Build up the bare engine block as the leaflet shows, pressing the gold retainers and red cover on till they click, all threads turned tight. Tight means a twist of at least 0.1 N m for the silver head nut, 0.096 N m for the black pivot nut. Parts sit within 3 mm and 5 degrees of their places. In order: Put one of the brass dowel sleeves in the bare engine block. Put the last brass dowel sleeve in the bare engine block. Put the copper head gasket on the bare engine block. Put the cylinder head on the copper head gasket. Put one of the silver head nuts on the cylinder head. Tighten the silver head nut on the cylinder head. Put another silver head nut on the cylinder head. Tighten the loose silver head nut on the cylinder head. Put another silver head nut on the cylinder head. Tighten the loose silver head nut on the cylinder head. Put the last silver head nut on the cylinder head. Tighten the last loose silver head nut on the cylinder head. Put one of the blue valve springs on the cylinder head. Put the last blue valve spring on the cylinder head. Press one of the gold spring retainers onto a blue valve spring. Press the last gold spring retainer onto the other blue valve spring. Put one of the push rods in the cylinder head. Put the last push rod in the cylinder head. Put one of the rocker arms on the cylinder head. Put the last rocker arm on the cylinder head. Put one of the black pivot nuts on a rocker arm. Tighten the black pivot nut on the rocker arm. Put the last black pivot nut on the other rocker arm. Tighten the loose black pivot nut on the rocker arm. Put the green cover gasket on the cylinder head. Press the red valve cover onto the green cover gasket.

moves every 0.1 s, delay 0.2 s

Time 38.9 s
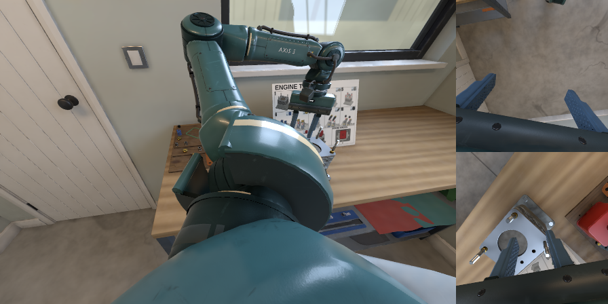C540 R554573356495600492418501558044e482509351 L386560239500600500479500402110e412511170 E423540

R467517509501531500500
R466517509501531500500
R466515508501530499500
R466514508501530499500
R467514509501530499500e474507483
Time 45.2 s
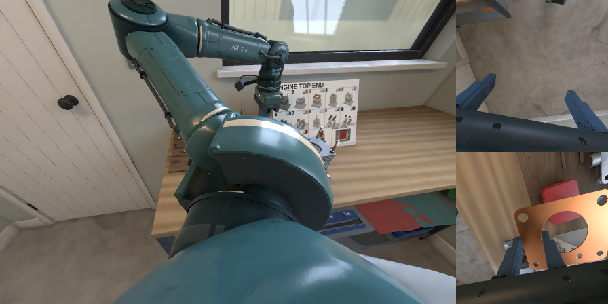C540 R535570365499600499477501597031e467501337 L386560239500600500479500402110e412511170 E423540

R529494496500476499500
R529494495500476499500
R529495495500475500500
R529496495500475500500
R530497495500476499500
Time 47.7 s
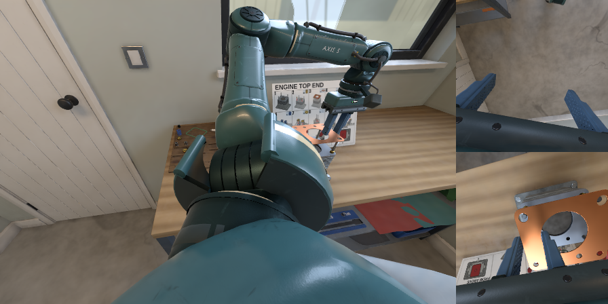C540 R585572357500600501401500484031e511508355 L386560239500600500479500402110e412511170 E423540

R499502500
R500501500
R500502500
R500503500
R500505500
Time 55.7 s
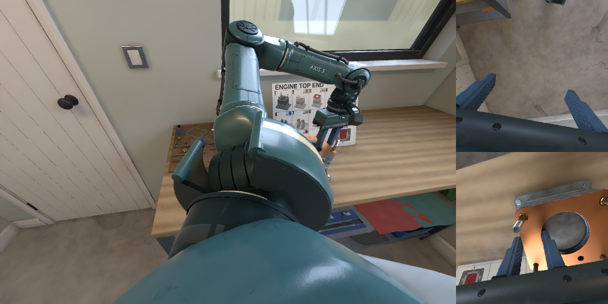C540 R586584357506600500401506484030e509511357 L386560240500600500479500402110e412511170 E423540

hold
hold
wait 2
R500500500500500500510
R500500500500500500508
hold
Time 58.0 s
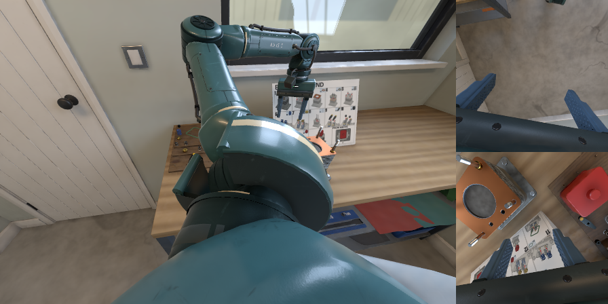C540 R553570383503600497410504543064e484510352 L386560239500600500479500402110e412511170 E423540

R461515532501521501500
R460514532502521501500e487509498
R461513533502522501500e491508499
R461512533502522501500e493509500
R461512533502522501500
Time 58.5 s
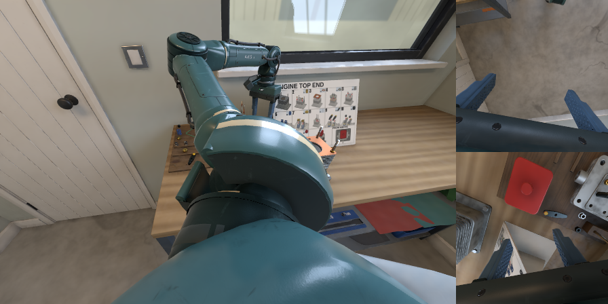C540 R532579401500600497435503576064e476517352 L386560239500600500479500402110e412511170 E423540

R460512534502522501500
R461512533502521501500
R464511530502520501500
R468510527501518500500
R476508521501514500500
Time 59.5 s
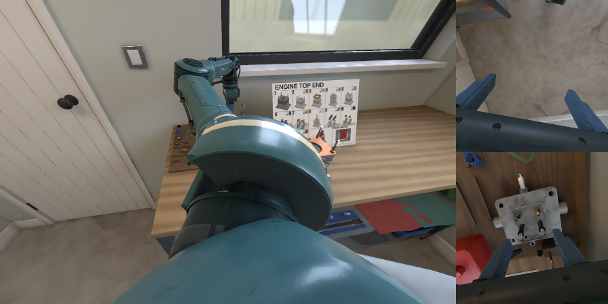C540 R502588425498600499485500599064e477528355 L386560239500600500479500402110e412511170 E423540

R501507499
R501514499
R501519499
R502522499
R501521500
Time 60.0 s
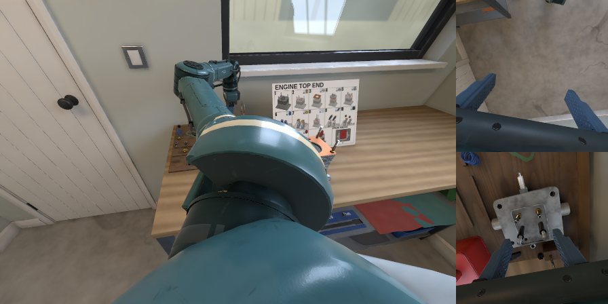C540 R503594425498600500484500599064e476531355 L386560239500600500479500402110e412511170 E423540

R500518500
R500514500
R500510500e501501500
hold
R500501500
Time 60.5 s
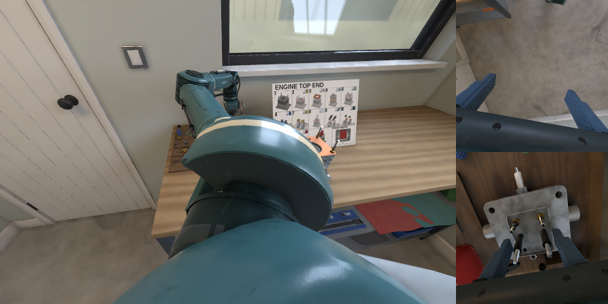C540 R503602425498600500485500599064e477535356 L386560239500600500479500402110e412511170 E423540

hold
R500500500500501500460
R500500500500500500460
R500500500500500500460
R500500500500500500460
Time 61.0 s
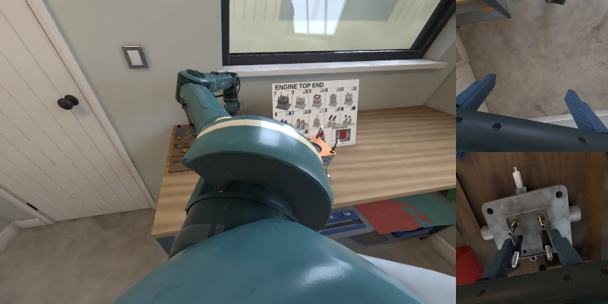C540 R503602425498600500485500599052e477534356 L386560239500600500479500402110e412511170 E423540

R500500500500500500490
R500500500500500500490
R500500500500500500490
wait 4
R500490500
R501479499
R504467496501499500500
R509457491501497500500
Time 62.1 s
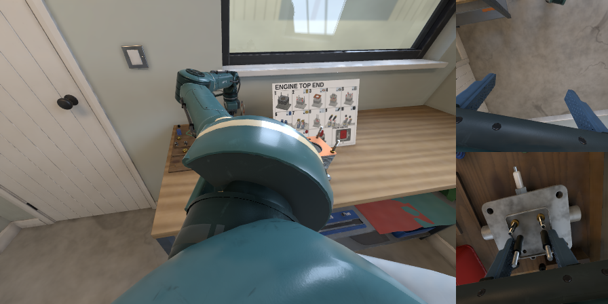C540 R503599424498600499485500599052e476533355 L386560239500600500479500402110e412511169 E423540

R516457485500490500500
R523462479500483500500e497475493
R528465475500480499500e498475493
R530464473499480499500e500477493
R531465473499480500500e503479494
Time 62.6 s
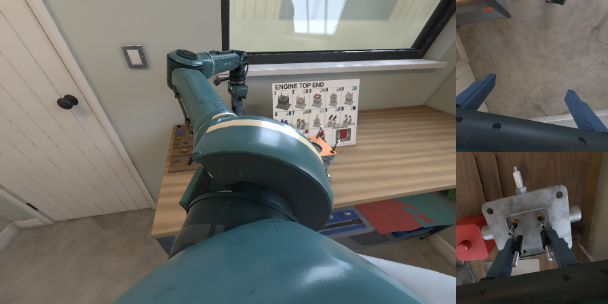C540 R515577415499600500459500591052e474521351 L386560239500600500479500402110e412511169 E423540

R531468473500480500500e504480494
R532469472500479499500e505480494
R533469471500479499500e508480495
R533473470499479500500e510481496
R535477469499477500500e512482496
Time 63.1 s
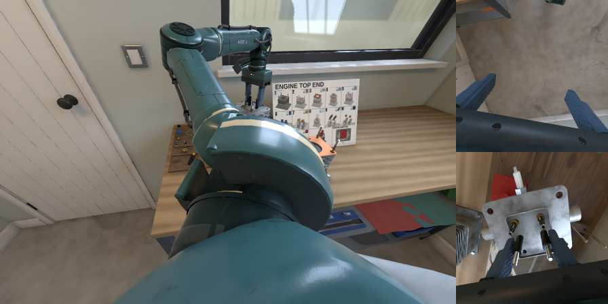C540 R532562400500600500427499568052e476510348 L386560239500600500479500402110e412511169 E423540

R535483469500477500500e514484497
R535488470500478500500e515486498
R535493470500477499500e517487499
R535497469499477499500e519488499
R535499469499477500500e521489500
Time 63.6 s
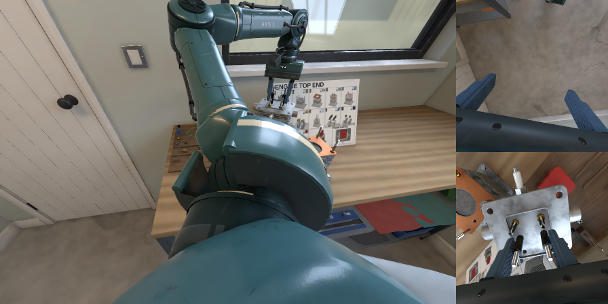C540 R550556385499600501406499535052e484501347 L386560239500600500479500402110e412511169 E423540

R534501470500478500500e523489500
R532502472500479500500e523490499
R528503475499481500500e522493500
R522501481499486499500e517495500
R516500486500490499500
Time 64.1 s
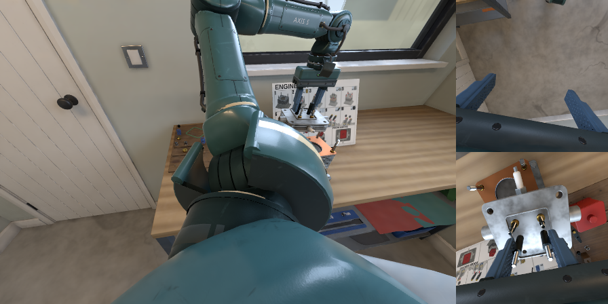C540 R567559370499600501400499494052e496496347 L386560239500600500479500402110e411511169 E423540

R508498493
R502497498
hold
R499497500499499500500
hold
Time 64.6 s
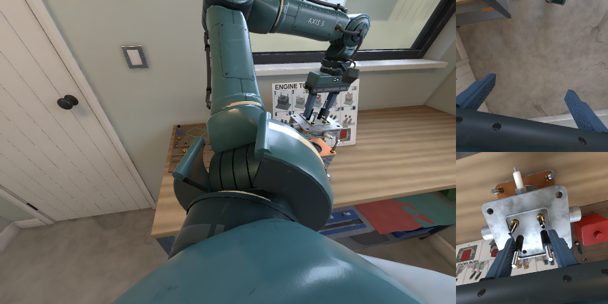C540 R572560366499600502401500485052e500495346 L386560239500600500479500402110e412511169 E423540

hold
R500496497
R500497494
R500497493
R500497494
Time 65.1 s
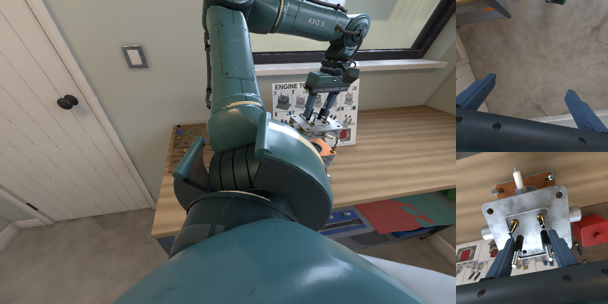C540 R572560365499600501401499484052e500495346 L386560239500600500479500402110e411511169 E423540

R500497494
R500498493499500500500
R500497493
R501497494
R501497494
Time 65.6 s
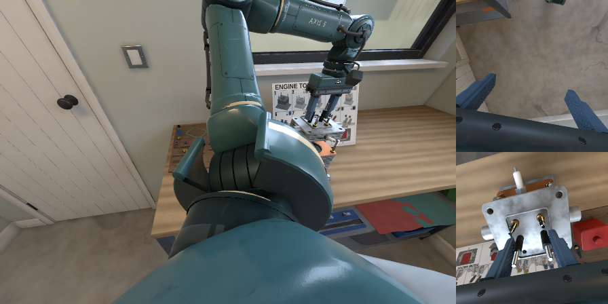C540 R572560362499600501401499484052e499494346 L386560239500600500479500402110e411511169 E423540

R500498493499500499500
R500498494
R500500497
R500502498
R500503499
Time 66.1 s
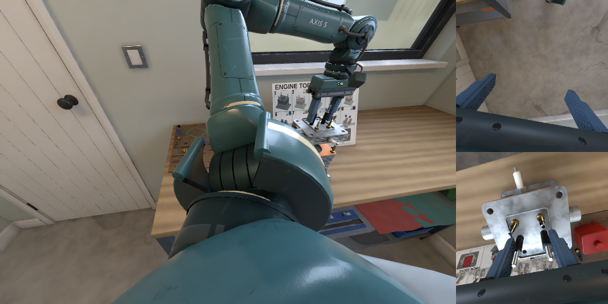C540 R573561359500600500401500484052e499494346 L386560239500600500479500402110e412511169 E423540

R500502499
R499502500
R499502500
R500502499
R500502499
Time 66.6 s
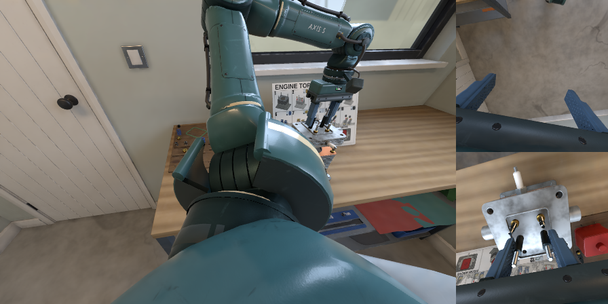C540 R572564359500600500401500484052e499495347 L386560239500600500479500402110e411511169 E423540

R499502499
R499502499
R500502499
R500502500
R500502500
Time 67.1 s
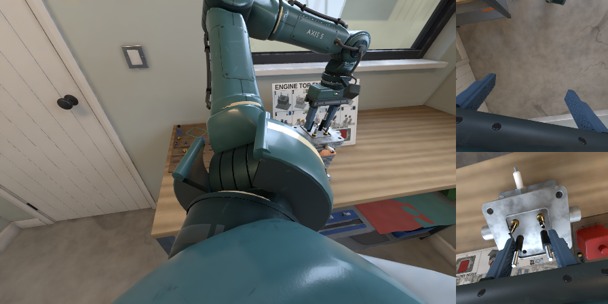C540 R573568359500600500401500484052e500496347 L386560239500600500479500402110e411511169 E423540

R500502499
R499502499
R499502500
R500502500
R500503499
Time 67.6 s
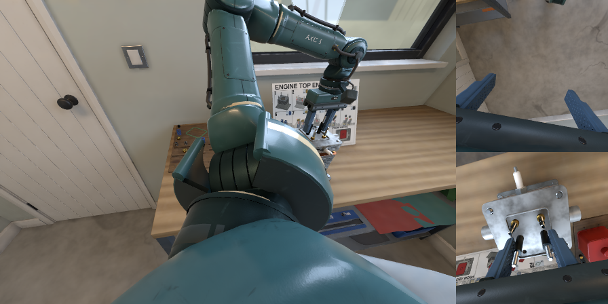C540 R572571359500600500401500484052e500496348 L386560239500600500479500402110e411511169 E423540

R500503499
R499503499
R499502500500500500500
R500497499
hold
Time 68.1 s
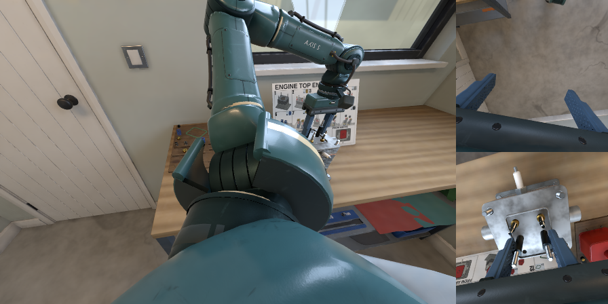C540 R572573359499600500401499484052e501497349 L386560239500600500479500402110e411511170 E423540

hold
hold
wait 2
R500496500500500500510
R500499500500500500507
hold
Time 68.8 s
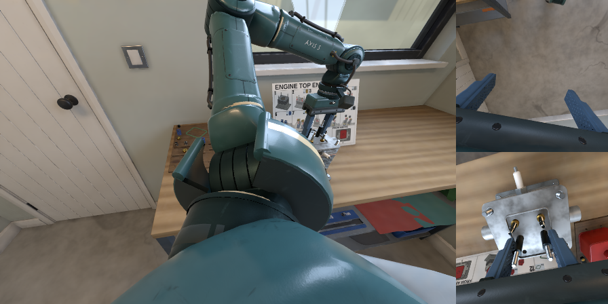C540 R573572359500600500401500485058e501497349 L386560239500600500479500402110e412511170 E423540

hold
hold
hold
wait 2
R500490499
R500477499
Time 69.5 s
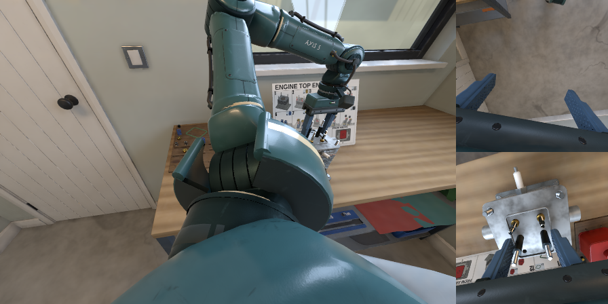C540 R573573359499600500401499485059e501497349 L386560239500600500479500402110e412511170 E423540

R499464500
R496460501500500500466
R482471504500498500500
R466487509500496500500
R455505512500494500500
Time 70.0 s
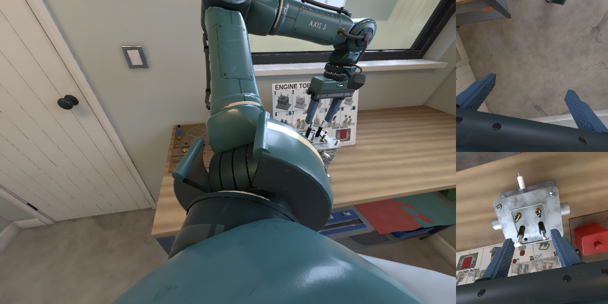C540 R571558360500600500401500484053e496494345 L386560239500600500479500402110e411511170 E423540

R452517513500494500500e462501487
R452522513500494500500
R452523512500494501500
R453524512500494501500
R454525513500494500500
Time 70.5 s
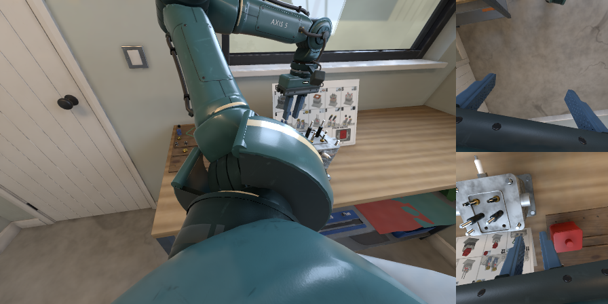C540 R546563366500600500404500474025e475495339 L386560239500600500479500402110e412511170 E423540

R454525513501494500500
R453525512501495501500
R453525512500494501500e478508485
R454525512500494501500e480509486
R453524513500494501500e480511487
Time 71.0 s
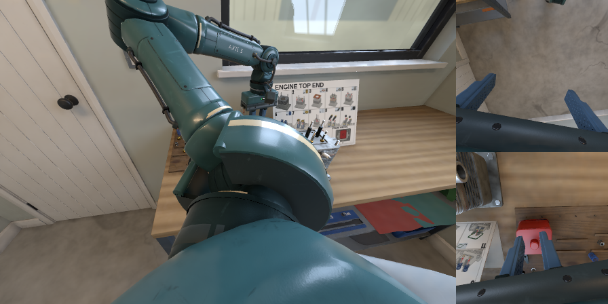C540 R521577372500600500407500464025e460501331 L386560239500600500479500402110e412511170 E423540

R453524513500494500500e481512488
R453524513501494500500
R453524512501494501500
R453524512500495501500
R453525512500495500500
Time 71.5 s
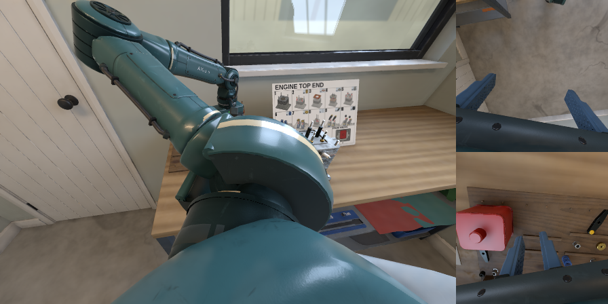C540 R492593380499600500412499452025e449509324 L386560239500600500479500402110e412511170 E423540

R457523511500495500500e490516495
R461520510500495501500e493513497
R470515508501496501500e495511498
R478511506501497500500
R489506503
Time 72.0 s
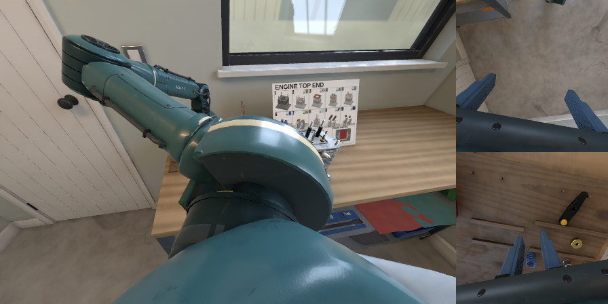C540 R471604385499600499416499445025e444518322 L386560239500600500479500402110e412511170 E423540

hold
R500500500
hold
R500501500
R500506501500500501500
R501512502500501501500
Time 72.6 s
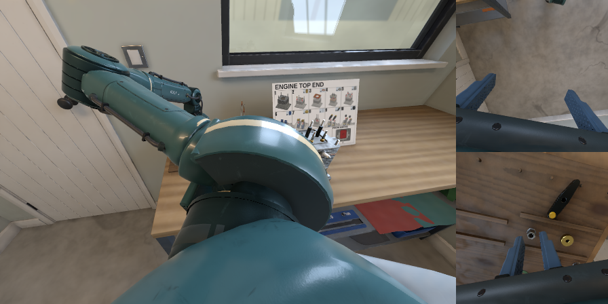C540 R467606386499600500417499444025e443519321 L386560239500600500479500402110e412511170 E423540

R501513502
R501510501
hold
hold
hold
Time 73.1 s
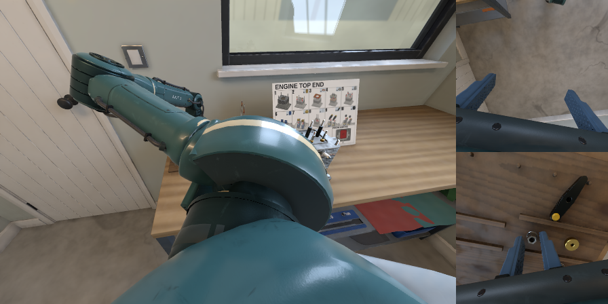C540 R468611387499600500417499445025e443522323 L386560239500600500479500402110e412511170 E423540

R500500500500500500475
hold
hold
hold
hold
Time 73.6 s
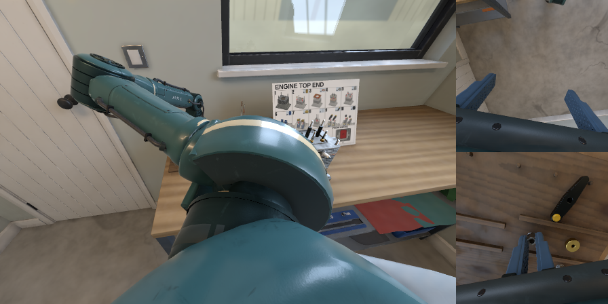C540 R468611387498600500417499445012e443522323 L386560239500600500479500402110e412511170 E423540

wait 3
R500491499
R502480498
R511472495500501500500
R522470491e505477495
R533475486500502500500e508477498
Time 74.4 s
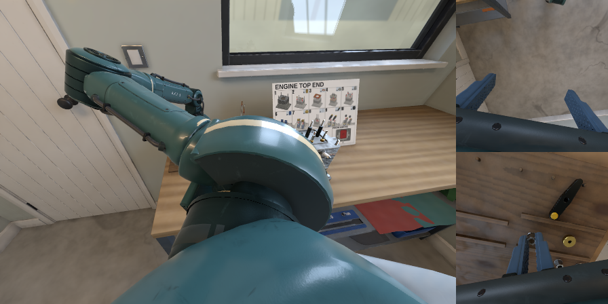C540 R470603385498600500416499445012e444518321 L386560239500600500479500402110e412511170 E423540

R541481482e509479499
R545483480500502500500
R545483479499503499500
R544484479499503499500
R544484480
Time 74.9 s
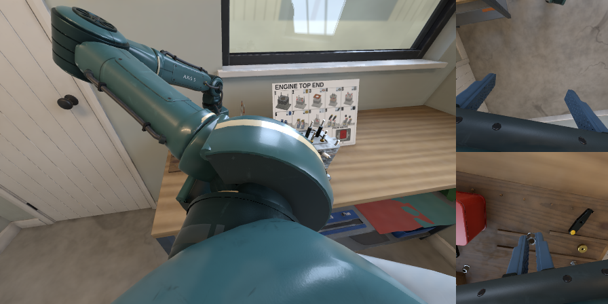C540 R491592376498600501414499448012e449507321 L386560239500600500479500402110e412511170 E423540

R545483480500502500500
R545483480500503500500
R544482480e520485511
R544482480499502499500e522485511
R543482480499503499500
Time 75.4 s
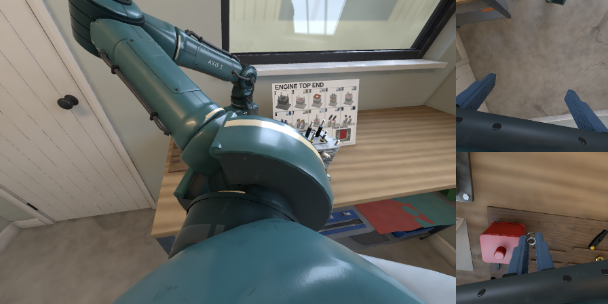C540 R518581364498600501412499452012e458499326 L386560239500600500479500402110e412511170 E423540

R543481480
R544482480500502500500
R544483480500503500500
R545485480
R545487480500502499500
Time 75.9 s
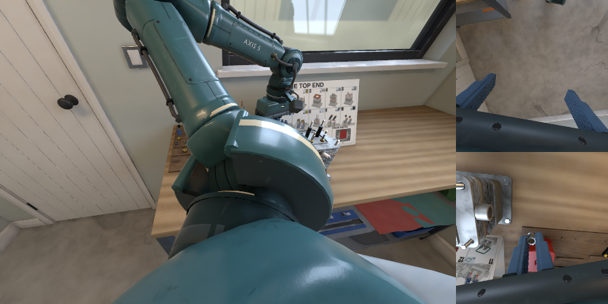C540 R540572354498600501410499456012e472492333 L386560239500600500479500402110e412511170 E423540

R541489481500503499500
R536491484
R527497488
R517503493500501499500
R507503497
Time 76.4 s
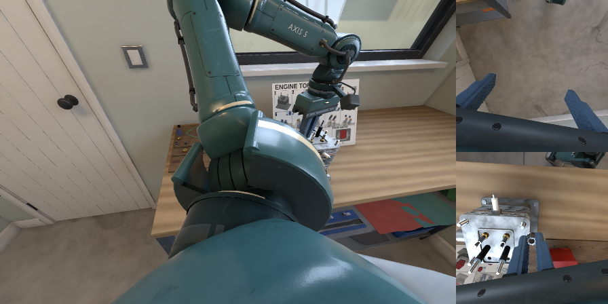C540 R560567345499600501409499458012e489489340 L386560239500600500479500402110e412511170 E423540

R502501499
R500500500
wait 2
R500501500
R500503500500500501500
R500505500
R500505500
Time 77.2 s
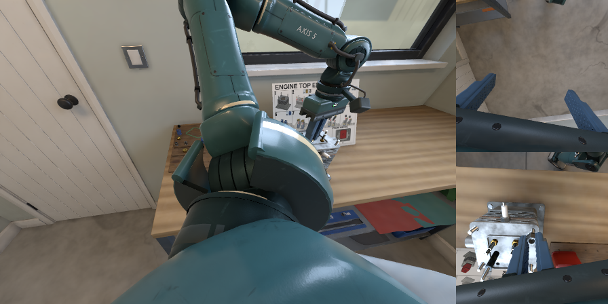C540 R562568344499600502409500459012e491490341 L386560239500600500479500402110e412511170 E423540

R499506500
R499506500
R500506500
R500506500
R500506500
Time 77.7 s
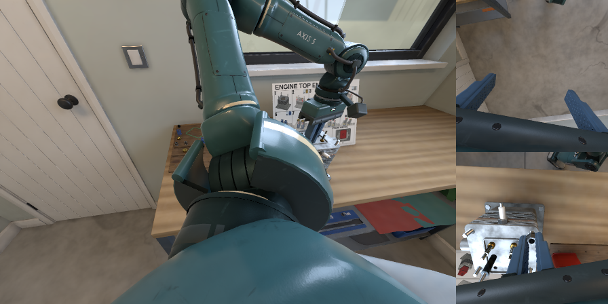C540 R562571344499600502409499459012e492490341 L386560239500600500479500402110e412511170 E423540

R500505500
R500505500
R500500500
hold
hold
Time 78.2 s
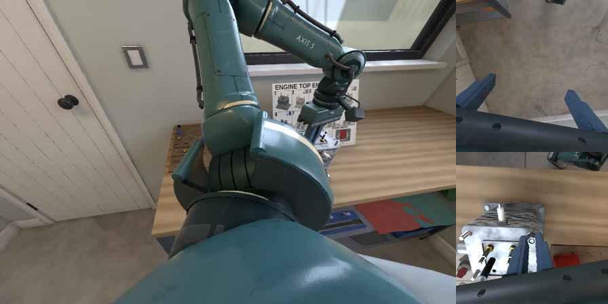C540 R562573344499600502409500459012e493490342 L386560239500600500479500402110e412511170 E423540

hold
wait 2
R500501500500523500500
R500501500499546500500
R500501500499554501500
R499501500500554501500
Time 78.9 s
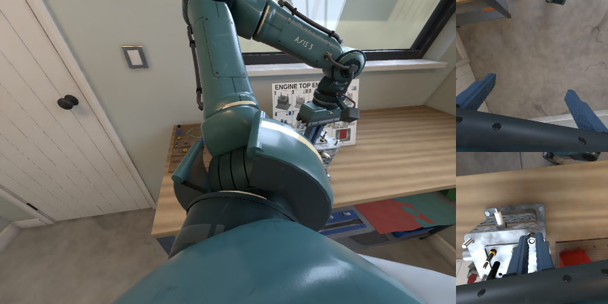C540 R562573344499600501400499502012e491494345 L386560239500600500479500402110e412511170 E423540

R499501500500555501500e496517511
R499501500500554501500
R499501500500555501500
R498501500500555501500
R498501500500554501500
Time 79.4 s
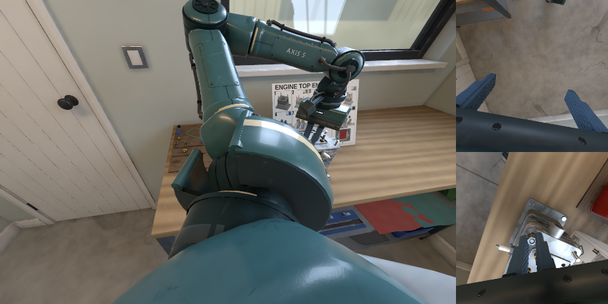C540 R563573344500600501442499581012e489505351 L386560239500600500479500402110e411511170 E423540

R498501501500554502500
R498501501500554502500
R498501501500554501500
R498501501500553501500e499508503
R498501501500554501500
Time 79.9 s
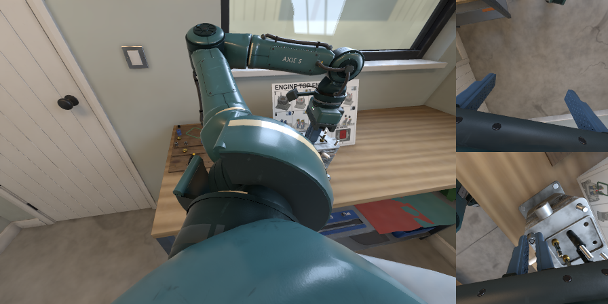C540 R563573344500600501549499587012e488514355 L386560239500600500479500402110e411511170 E423540

R498501501500554501500
R498501502500555501500
R498502502500554501500
R498502502500553501500
R498502502500554501500
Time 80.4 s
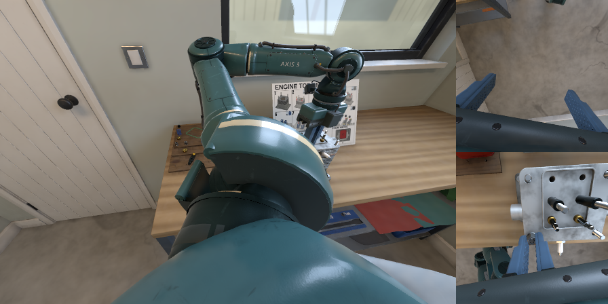C540 R563573344499600501600501503012e489519357 L386560240500600500479500402110e412511170 E423540

R498502502500554501500
R498502502500554501500
R498502502500551501510
R498502502500534501507
R498502502501515500500
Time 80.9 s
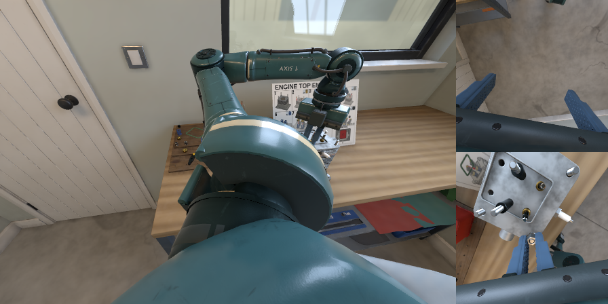C540 R563573344499600501564501423012e489525359 L386560239500600500479500402110e412511170 E423540

hold
hold
R500500500500500501500
hold
hold
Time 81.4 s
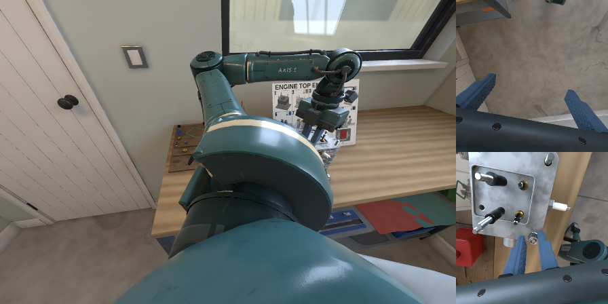C540 R562574344499600502553502415019e489525359 L386560239500600500479500402110e412511170 E423540

hold
R500500500500476500500
R500500500500453499500
R500499500500446499500
R500499500500445500500
